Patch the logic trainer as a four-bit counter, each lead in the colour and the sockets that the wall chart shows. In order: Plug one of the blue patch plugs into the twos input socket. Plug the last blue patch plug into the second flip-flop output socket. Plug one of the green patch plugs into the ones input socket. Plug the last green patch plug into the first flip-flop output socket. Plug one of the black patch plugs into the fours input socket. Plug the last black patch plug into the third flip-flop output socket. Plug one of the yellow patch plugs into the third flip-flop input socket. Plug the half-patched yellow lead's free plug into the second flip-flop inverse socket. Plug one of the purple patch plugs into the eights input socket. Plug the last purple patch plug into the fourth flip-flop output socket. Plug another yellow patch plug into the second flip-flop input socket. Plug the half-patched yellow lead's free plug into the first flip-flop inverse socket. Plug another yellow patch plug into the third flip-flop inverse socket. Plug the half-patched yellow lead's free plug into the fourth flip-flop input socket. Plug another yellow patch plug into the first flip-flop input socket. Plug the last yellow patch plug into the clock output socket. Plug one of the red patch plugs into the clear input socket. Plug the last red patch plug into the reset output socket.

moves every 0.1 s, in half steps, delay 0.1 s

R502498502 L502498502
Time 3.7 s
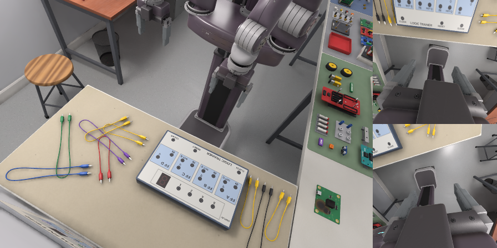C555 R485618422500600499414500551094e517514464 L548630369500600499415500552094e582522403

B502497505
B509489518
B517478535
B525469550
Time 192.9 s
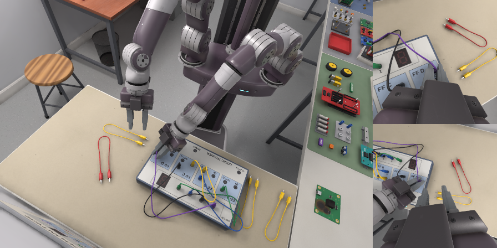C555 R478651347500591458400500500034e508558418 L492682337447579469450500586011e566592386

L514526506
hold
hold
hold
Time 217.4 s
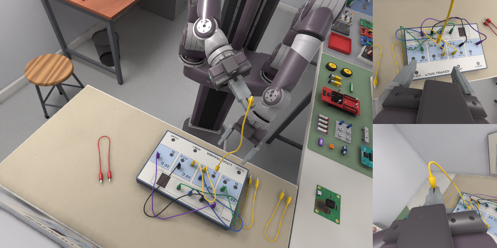C555 R552593330547524415416542465003e527553443 L557658330459581458428500570090e605566401

hold
hold
hold
hold
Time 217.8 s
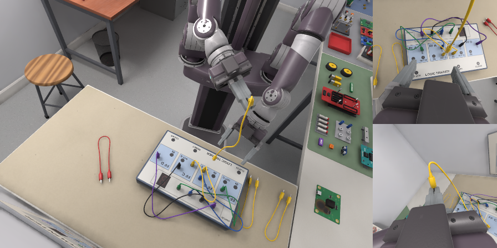C555 R552593330547524415416542465003e527553443 L557658330459581458428500570090e605566401

hold
hold
hold
hold
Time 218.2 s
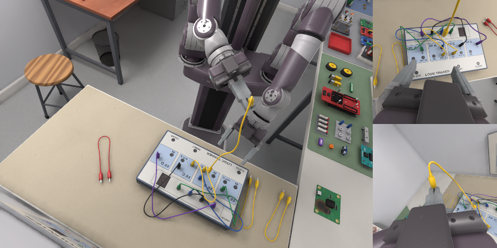C555 R552593330547524415416542465003e527553443 L557658330459581458428500570090e605566401

hold
hold
hold
hold
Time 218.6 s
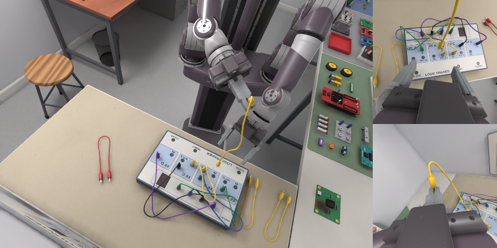C555 R552593330547524415416542465003e527553443 L557658330459581458428500570090e605566401

hold
hold
hold
hold
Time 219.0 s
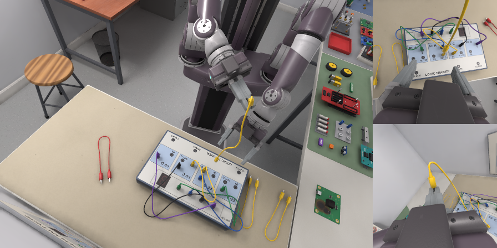C555 R552593330547524415416542465003e527553443 L557658330459581458428500570090e605566401

hold
hold
hold
hold
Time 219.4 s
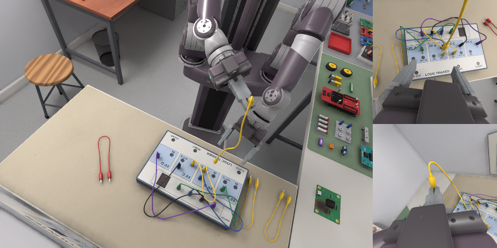C555 R552593330547524415416542465003e527553443 L557658330459581458428500570090e605566401

hold
hold
hold
hold
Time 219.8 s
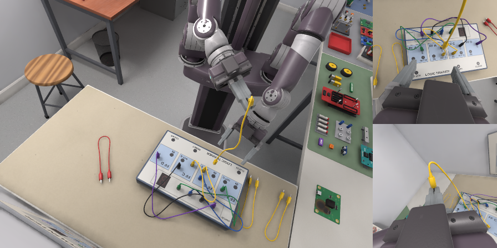C555 R552593330547524415416542465003e527553443 L557658330459581458428500570090e605566401

hold
hold
hold
hold
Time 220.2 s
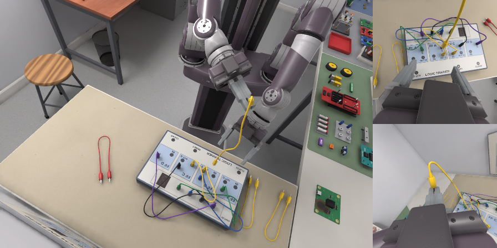C555 R552593330547524415416542465003e527553443 L557658330459581458428500570090e605566401

hold
hold
hold
hold
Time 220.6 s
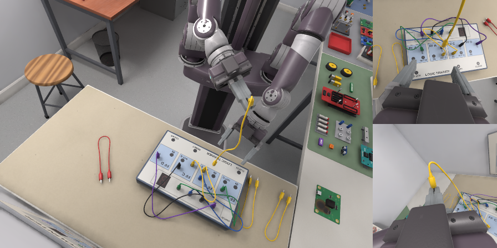C555 R552593330547524415416542465003e527553443 L557658330459581458428500570090e605566401

hold
L484500492500500500460
L468500482502500500460
L452502474502498498461
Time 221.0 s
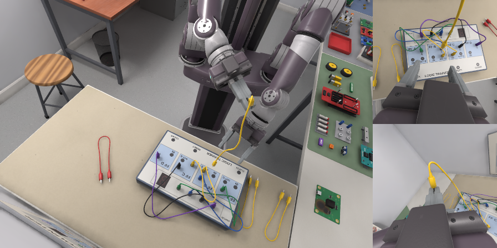C555 R552593331547524415416541465003e527553443 L555658329459581458428500570058e605566400

L446502470502498498500
L450500472502500498500
L458498472
L466498474
